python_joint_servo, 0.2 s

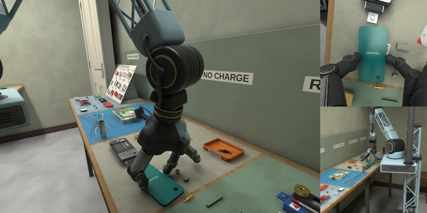R joints 49 40 -14 111 24 45 -77, 374 -460 28, 1 26 -97, 100 -4 0, 54, tips 0 -40 176, 30 125 157, 0 38 178, -30 125 157. Torso joints 476. Camera 137 -743 316, 65 71 -28, 73 -68 -4
arm.servo_j([0.851, 0.703, -0.239, 1.934, 0.411, 0.792, -1.339])
arm.gripper.move(0.054)
arm.move_thumb(0.000, -0.040, 0.176)
arm.move_index(0.030, 0.125, 0.157)
arm.move_middle(0.000, 0.038, 0.178)
arm.move_ring(-0.030, 0.125, 0.157)
torso.move(0.476)

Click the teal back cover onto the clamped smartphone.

arm.servo_j([0.852, 0.705, -0.238, 1.934, 0.412, 0.790, -1.339])
arm.gripper.move(0.051)
arm.move_thumb(0.000, -0.037, 0.176)
arm.move_middle(0.000, 0.035, 0.178)
